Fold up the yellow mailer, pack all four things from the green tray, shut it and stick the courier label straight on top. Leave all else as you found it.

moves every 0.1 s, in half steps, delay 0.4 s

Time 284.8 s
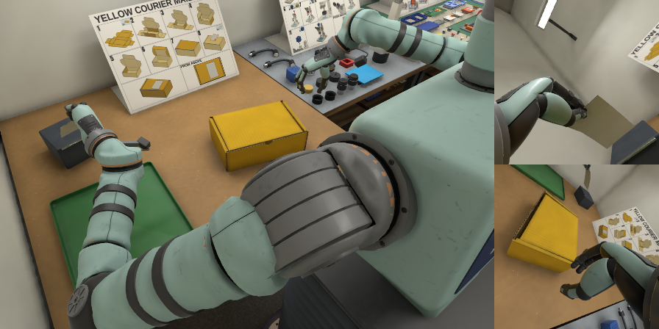C546 R546630446500600500400500508032t513517604i518561606m503561605e638600426 L405616397436547560534588468000t513465603i518459605m503458605e454613290

L571498515500508500500e508512502
L584496518500510500500e511514505
L586496521500512500500e514518508
L586496521500512500500e516518510
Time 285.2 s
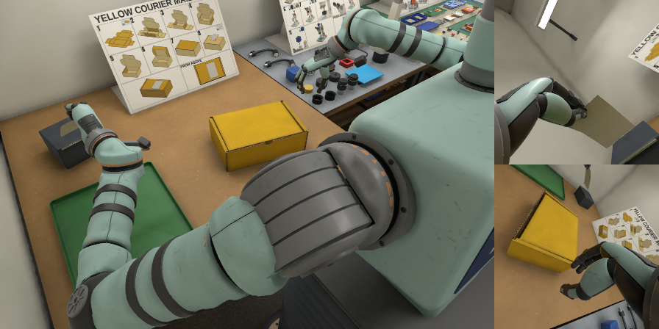C546 R546630446500600500400500508032t513517604i518561606m503561605e638600426 L405616397436547560534588468000t513465603i518459605m503458605e454613290

L586498519500510500500e517520515
L586498519502510501500e516520517
L584498518502512501500
L584498520500512500500
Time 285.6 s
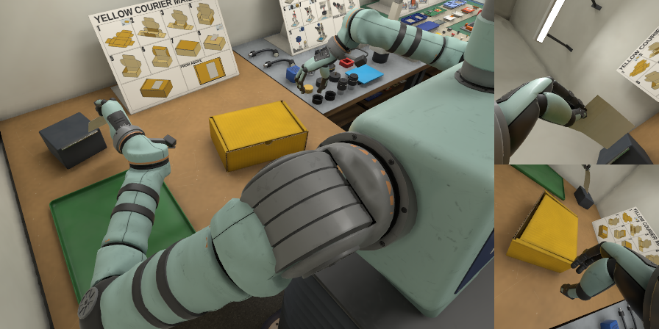C546 R546630446500600500400500508032t513517604i518561606m503561605e638600426 L422616401440547565532588465000t513465603i518459605m503458605e457616290

L584498520500512500500
L586498519500512500500e521518524
L586498519500512500500e520516526
L584496518500510500500e523516529
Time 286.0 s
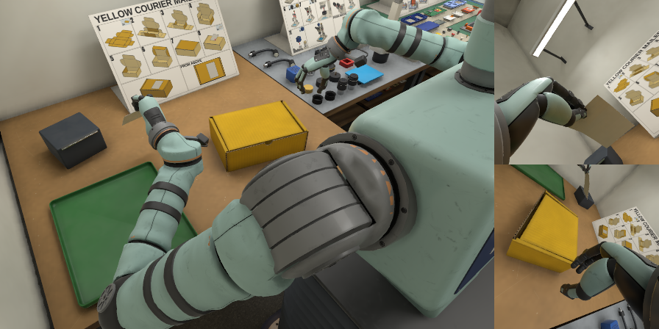C546 R546630446500600500400500508032t513517604i518561606m503561605e638600427 L442616406445547569529588463000t513465603i518459605m503458605e461621293

L584496518500510500500e527518530
L584498518500512500500e527518530
L584498518500512500500e529516532
L584496518500512500500e530514535
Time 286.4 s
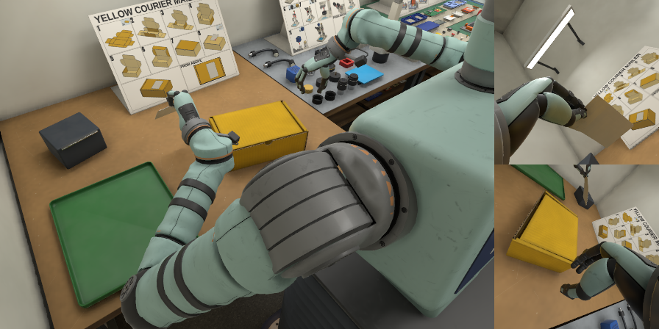C546 R546630446500600500400500508032t513517604i518561606m503561605e638600427 L461617411451547574526588461000t513465603i518458605m503458605e466625298

L584496518501512498500e532512535
L584498518501512498500t505466478i497526483m501514492e534512536
L584498518500512500500e534510536
L584498518500510500500e536508536
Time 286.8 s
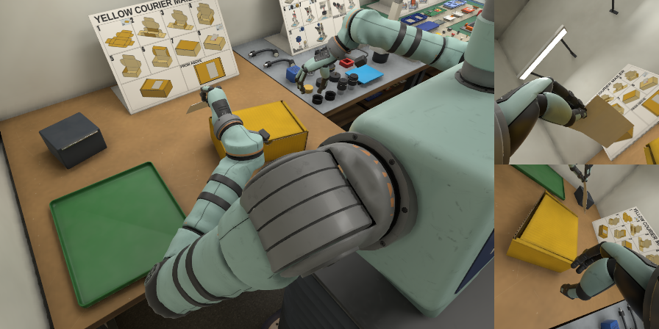C546 R546630446500600500400500508032t513517604i518561606m503561605e638600427 L480617415457547577522588459000t513465603i518458605m503458605e472630305

L580500517500510500500
L563510512500510500500
L543518509
L522512504500504500500
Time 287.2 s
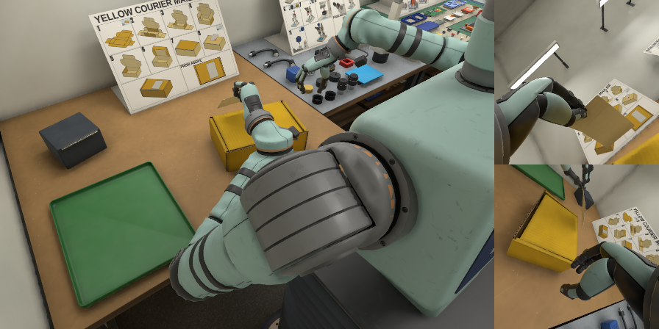C546 R546630446500600500400500508032t513517604i518561606m503561605e638600427 L496617420463547580520588457000t513465603i518459605m504458605e480633313

hold
hold
hold
hold
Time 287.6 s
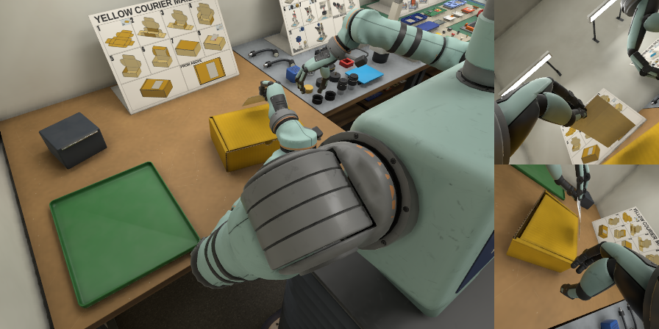C546 R546630446500600500400500508032t513517604i518561606m503561605e638600426 L513619424468547582517588456000t513465603i518459605m504458605e488634318

hold
L499496496
hold
hold
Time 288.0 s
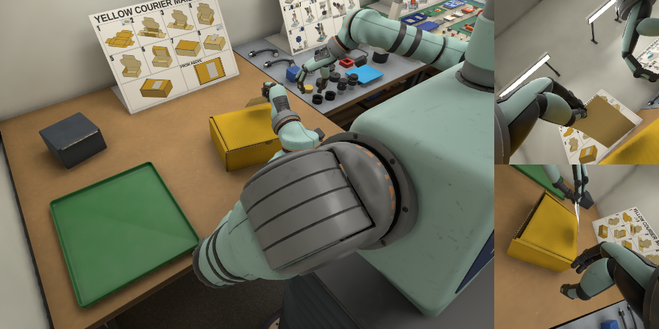C546 R546630446500600500400500508032t513517604i518561606m503561605e638600426 L514620424469547583516588456000t513465603i518459605m504458605e488634318

L499498498
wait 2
L499504489499498502500
L498512485499498504500t505467478m501515490
L499514489
L500514494
L499514498
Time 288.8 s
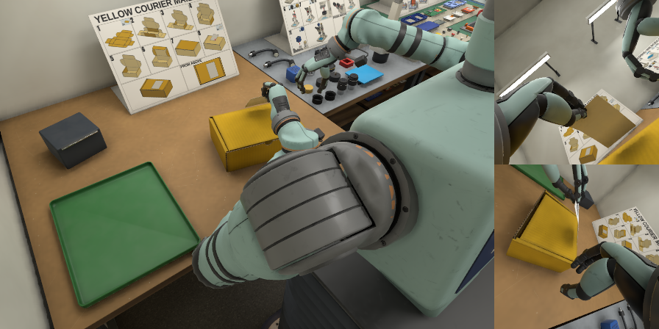C546 R546630446500600500400500508032t513517604i518561606m503561605e638600426 L514620424469547583516588456000t513465603i518459605m504458605e488634318

L501516498
L503520490e497502495
R493498494 L505522483
R459500483 L506524479
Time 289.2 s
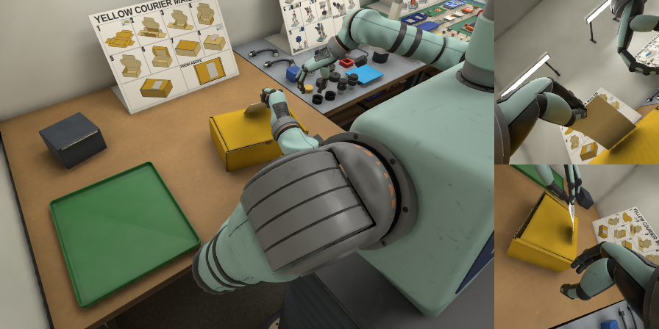C546 R546630446500600500400500508032t513517604i518561606m503561605e638600426 L514623422468547582515588455000t513465603i518459605m503458605e488635315

R420504473e425526511 L505524481
R403508468 L505526483
R401508466 L505528483
R404506464 L504526485
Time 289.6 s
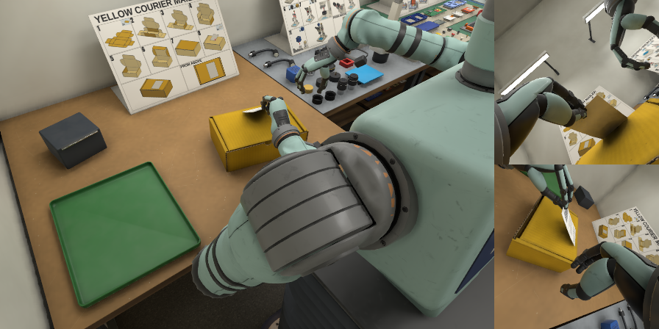C546 R546630446500600500400500508032t513517604i518561606m503561605e638600427 L514628421468547582515588455000t513465603i518459605m503458605e488636314

R409508468 L506524487
R430522475 L504514491
R457534484
R481534493
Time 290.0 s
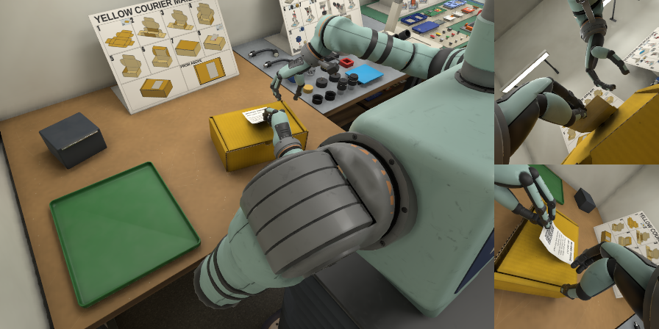C546 R526633440501600500400501508032t513517604i518561606m503561605e620604429 L515635417468547582515588455000t513465603i518459605m503458605e489637310

R497528497
R500520500
R501516498
R502516499t500501500m500501500
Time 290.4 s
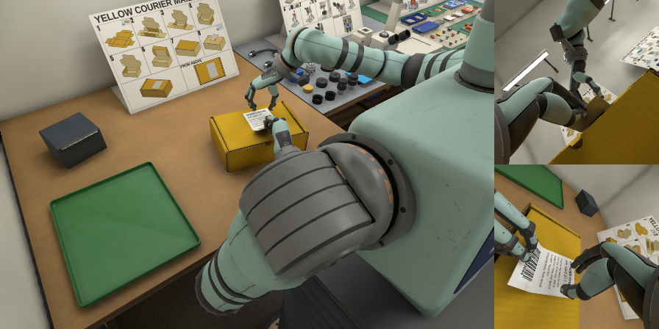C546 R512637435501600500400501508032t513517604i518561606m503561605e605608427 L516638415468547582515588455000t513465603i518459605m503458605e490638308

R502516499i500502500
Rm501502501
hold
Rm501503501
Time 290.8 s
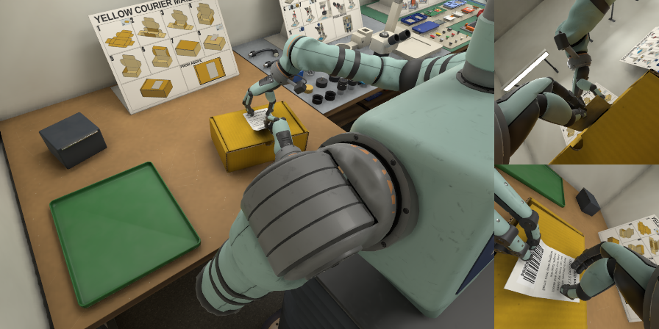C546 R510642435499600500400499508031t513516604i518560605m503560605e605610426 L516638415468547582515588455000t513465603i518458605m503458605e490638308

R502512499t500502501i500503501
R502510499 Lt503474486i498521488m501512493
Rm500503502 Lt501491497i499507497m501504498
Lt500501500i500499500m500499500
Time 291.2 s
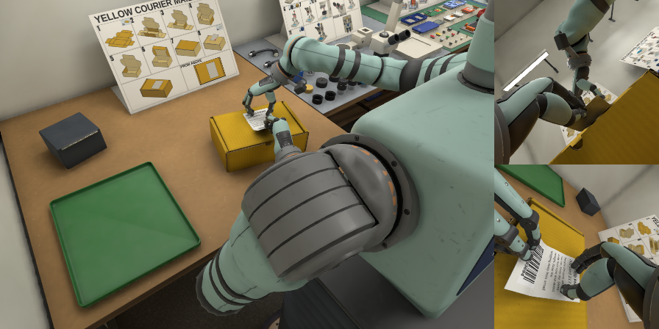C546 R510642435499600500400499508032t513516604i518561605m503561604e604610426 L516638415468547582515588455000t513465603i518459605m503458605e490638308

Lt500501500m499499500
Rt500501500 Lt500501500i500498500m499498500
Lt500502500i500498500m499498500
Rt500501499 Lt500505500i500493500m500493500
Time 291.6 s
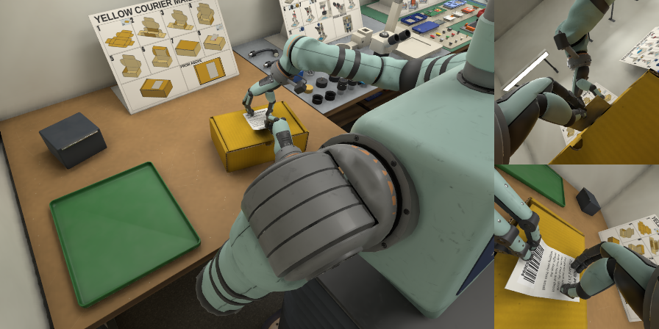C546 R510642435500600500400500508031t513517605i518561605m504561605e605609426 L516638415468547582515588455000t513465603i517458605m504458605e490638308

Lt500510500i500490500m500490500
Lt500511500
Rm500503502 Lt500510500
Ri500503501 Lt500507500
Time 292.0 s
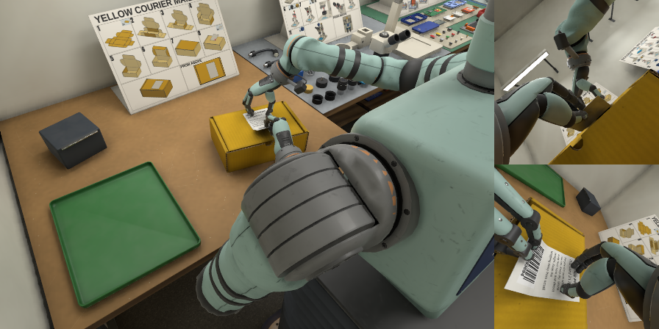C546 R510641435500600500400500508031t513517605i518561605m504561605e605609426 L516638415468547582515588455000t513468604i517456605m503456605e490638308

Rt499499500m499504502
hold
Rt500499500i500504500 Lt499500500
L499498498t500499500
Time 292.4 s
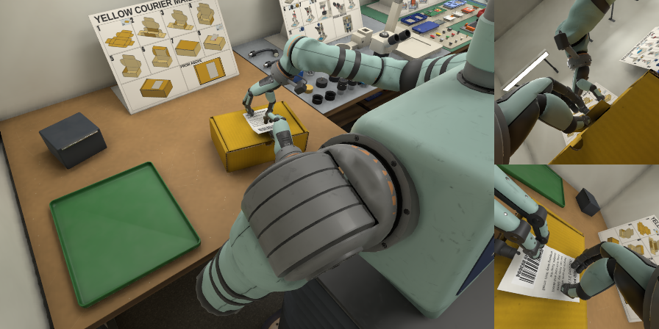C546 R510642435499600500400499508030t513518604i518561605m504561605e605610426 L516638415468547582515588455019t513478604i518447605m503447605e490638308

L502496492t500498500
Rm500505502 L504494486t499497500
L507492483t499497500
L508492477t499496500
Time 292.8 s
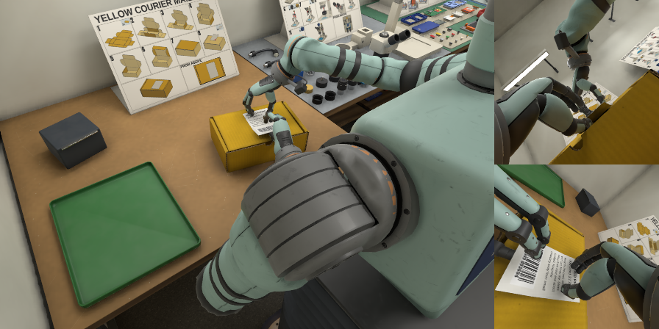C546 R510641435499600500400499508031t512517604i518561606m503561605e605610426 L516638415468547582515588455023t513482604i518446605m503446605e490638308

L508492477t500496500e497500489
Rt500500501m500505502 L507492481
L505494481
L502492476t500503500i500496500m501496500
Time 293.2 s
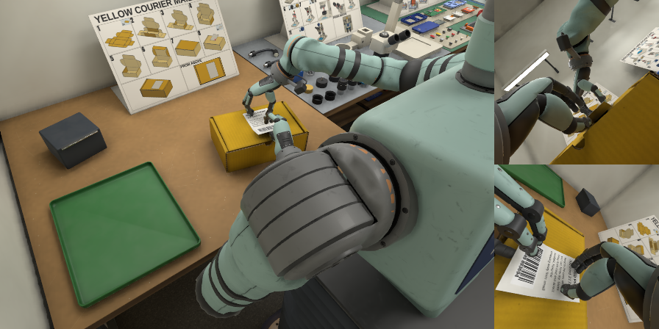C546 R510642435499600500400499508032t513517604i518562605m503561605e605610426 L517638413468547582515588455021t513479604i518446605m503446605e490638307

R504512493t500499500m500505502 L486482467t500503500
R506512485i500501500 L461476461i500497500
R508512479 L438474459t500504500i500496500m500496500e448480455
R509510475i500499500 L423474463t500503500i500498500m500498500e437470456
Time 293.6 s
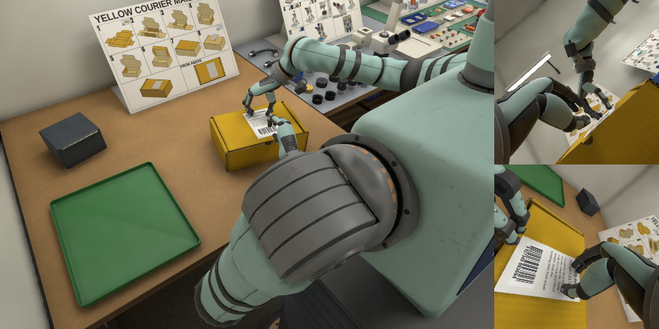C546 R510642435499600500400499508032t513518605i518563605m503562605e605610426 L518636409468547582515588455017t513476604i518446605m503446605e490638303

R510502472t502497500i500498500 L416476467t500506500i500495500m500495500e438464455
R513496466m501502502e508510492 L411478468t500502500i500498500m500498500e440458453
R517496459i500498500 L411478468t500506500i500494500m500494500e440454453
R520500456t500501500m501499501 L418478472e449452458
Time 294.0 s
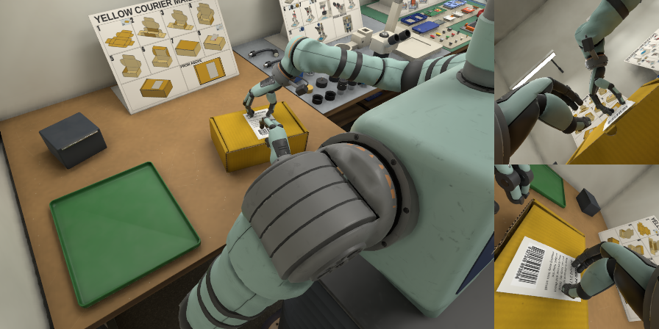C546 R510641434499600501400499508032t511518604i517564605m503563605e606610426 L513633402468548582515588455023t513478604i518443605m504442605e482636295

R514508469m501498500 L451484483e471470476
R507516487m500497499 L485494494
hold
R505512497m501497500
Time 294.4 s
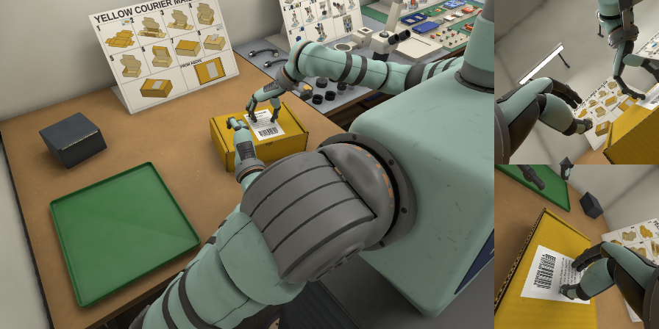C546 R512641427500600501400500508036t513516604i517563605m503566607e608612424 L494628395468547582515588455032t512483604i518439605m504438605e468627284

R507502487m501496500
R512494476t500501500i500499500m501499500
R517496465t499500500i501500500m500498500
R517500459
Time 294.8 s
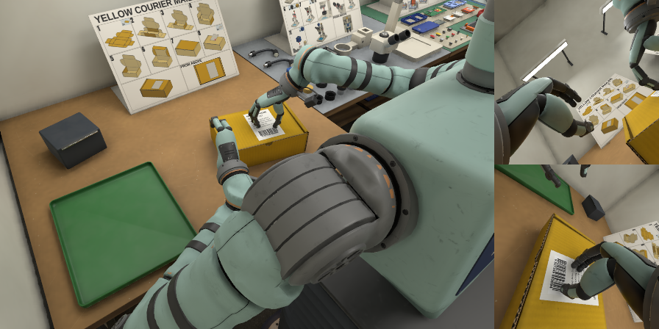C546 R514642422499600501400499508033t513517604i517562605m503565605e609614423 L485626391468547582515588455040t512487604i518434605m504434605e464623281

R512506472i500501500
R505512489
hold
hold
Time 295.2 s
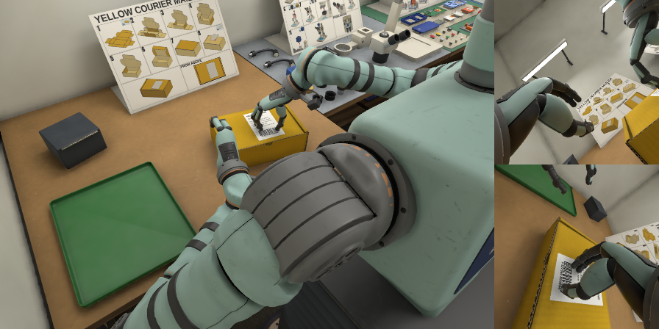C546 R516642418500600500400500508032t513517604i518561605m504563605e611614422 L485626392468547582515588455040t512487604i518434605m504434605e465623281

Rt501500500m500501501
hold
hold
hold
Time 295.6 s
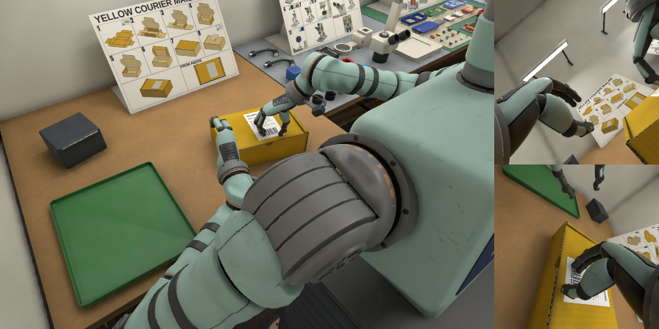C546 R517642414499600501400499508031t512517604i517561605m503561605e612616421 L485626392468547582515588455040t512487604i518434605m504434605e465623281

hold
Rm500502502 L502498501
Rt501499500i501501501
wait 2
R502486501 L499488498t500505500i500495500m500495500
R505460503t500498500i501504500m500506501 L498478493t500502500i500498500m500498500
R520444520t500496500i500505500m500505500 L498474491t500507500i500493500m500493500
R536444536t500498500i499502499m500501499 L501474490t500502500i500499500m500499500
R549456548t500494500i499505500m500504499 L501474490t500507500i500493500m500493500
R554468556t500498500i500501500m500501499e551472511 L500476492t500502500i500498500m500498500
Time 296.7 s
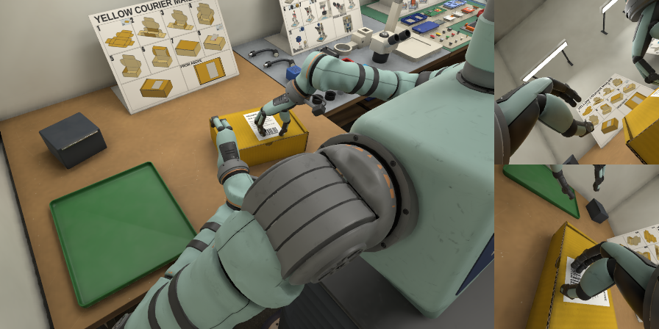C546 R518641414499600500400499508033t513516604i518562606m503562606e612615422 L485625392468547582515588455041t512488604i518434605m504433605e464623281

R555472560t500493500i500507500m500507500e552476507 L498476493t500507500i500493500m500493500
R553474559t500498500i500502500m500502500 L498478493t501511500i500490500m500490500
R553472557t500493500i500507500m500506500 L499486496t501515499i500486499m500485500
R553472557t500498500i500501500m500501500 Li500489499m500488500
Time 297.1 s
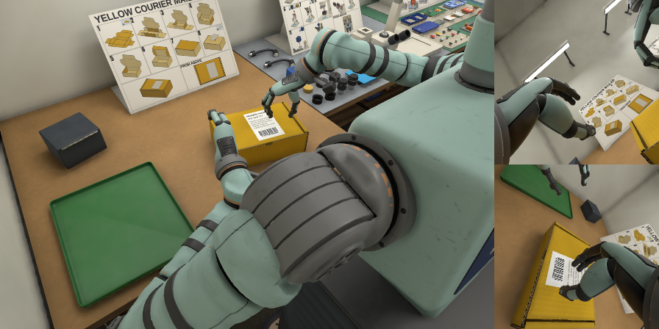C546 R524631421500600500400500508040t513513604i518566605m503566606e618607427 L484620390468547582515588455051t512493604i518429605m504429605e463621279

R553472557t500493500i500506500m500507500 Lt500507499i500494499
R550474553t500489500i500510500m500511500
R533484531t500484499i500515499m500516500
Rt500487499i500512499m500513500
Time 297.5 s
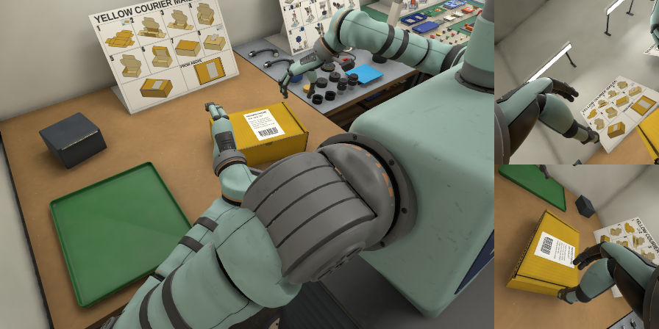C546 R536625435500600500400500508050t513509604i518571606m503571605e629601429 L483616389468547582515588455074t513504605i518417605m504418606e462619279

R500496500i500507499
Ri500503499
L501496498
hold
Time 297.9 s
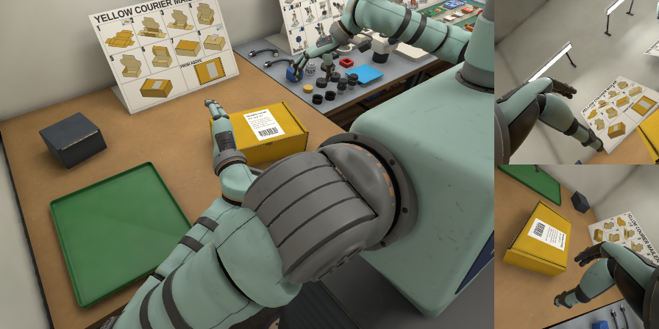C546 R546620445500600500400500508072t513497605i518582606m503582606e638595429 L484616389468547582515588455081t513511603i518411604m503411606e462619279

hold
hold
hold
hold
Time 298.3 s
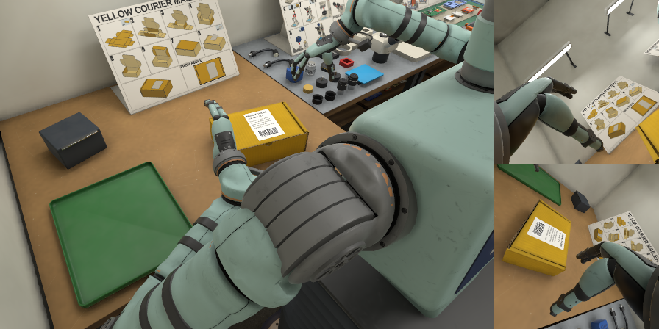C546 R546620446500600500400500508080t513490603i518587605m503589606e638595429 L483616389468547582515588455081t513511603i518411604m503411606e462619279

hold
hold
hold
hold
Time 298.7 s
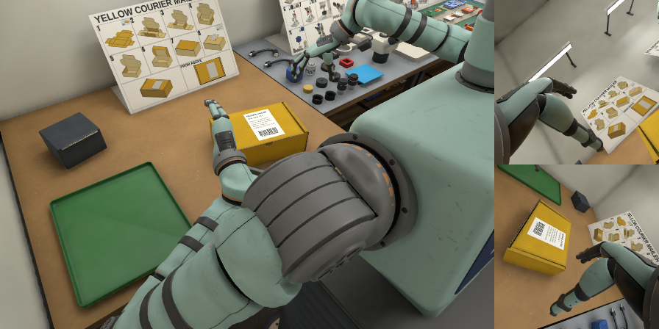C546 R546620446500600500400500508080t513490603i518587605m503589606e638595429 L483616389468547582515588455081t513511603i518411604m503411606e462619279

hold
hold
hold
hold
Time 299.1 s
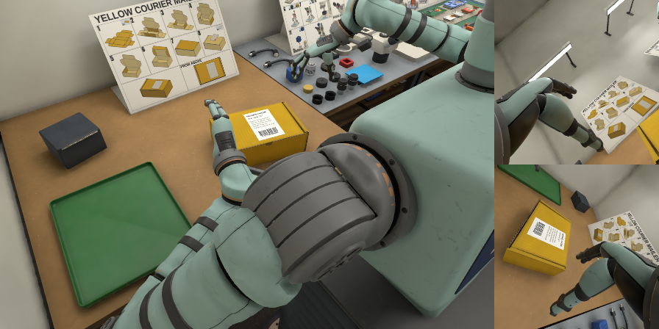C546 R546620446500600500400500508080t513490603i518587605m503589606e638595429 L483616389468547582515588455081t513511603i518411604m503411606e462619279

done
